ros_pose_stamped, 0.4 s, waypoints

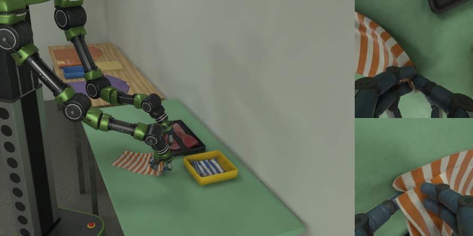R 642 -39 30, -29 37 -88, -95 -1 31, 19, tips 0 -18 145, 12 17 147, -12 19 146. L 632 27 93, -4 -16 -99, 99 15 -6, 0, tips 0 6 143, 12 -7 145, -12 -7 145. Base. Camera 1108 -1492 1014, -23 87 -43, 96 27 3
right_pose: {position: {x: 0.6417, y: -0.0391, z: 0.0300}, orientation: {x: -0.669, y: 0.703, z: 0.241, w: 0.022}}
right_gripper: {position: 0.0187}
right_thumb: {thumb_x: 0.0000, thumb_y: -0.0178, thumb_z: 0.1453}
right_index: {index_x: 0.0115, index_y: 0.0171, index_z: 0.1466}
right_middle: {middle_x: -0.0115, middle_y: 0.0190, middle_z: 0.1462}
left_pose: {position: {x: 0.6316, y: 0.0269, z: 0.0931}, orientation: {x: 0.648, y: 0.757, z: -0.073, w: 0.038}}
left_gripper: {position: 0.0000}
left_thumb: {thumb_x: 0.0000, thumb_y: 0.0059, thumb_z: 0.1430}
left_index: {index_x: 0.0115, index_y: -0.0071, index_z: 0.1449}
left_middle: {middle_x: -0.0115, middle_y: -0.0069, middle_z: 0.1450}
base: {forward: 0.0000, left: 0.0000, turn_left: 0.000}

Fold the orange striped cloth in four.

right_pose: {position: {x: 0.6419, y: -0.0393, z: 0.0302}, orientation: {x: -0.669, y: 0.703, z: 0.241, w: 0.022}}
right_gripper: {position: 0.0030}
right_thumb: {thumb_x: 0.0000, thumb_y: -0.0094, thumb_z: 0.1435}
right_index: {index_x: 0.0115, index_y: 0.0097, index_z: 0.1447}
right_middle: {middle_x: -0.0115, middle_y: 0.0127, middle_z: 0.1451}
left_pose: {position: {x: 0.6316, y: 0.0269, z: 0.0932}, orientation: {x: 0.648, y: 0.757, z: -0.073, w: 0.038}}
left_thumb: {thumb_x: 0.0000, thumb_y: -0.0038, thumb_z: 0.1385}
left_index: {index_x: 0.0115, index_y: 0.0010, index_z: 0.1417}
left_middle: {middle_x: -0.0115, middle_y: 0.0021, middle_z: 0.1410}
base: {forward: 0.0000, left: 0.0001, turn_left: 0.000}
